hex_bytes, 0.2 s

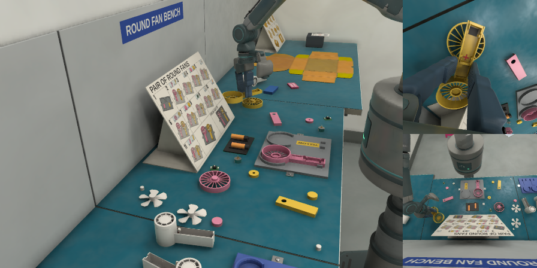R 177 531 1372, 6 99 -10, 53 -12 -84, 27. Base. Camera 594, -1 46 89, 100 3 0

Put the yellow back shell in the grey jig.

86D9F37F57E376FBF0BE6800800800
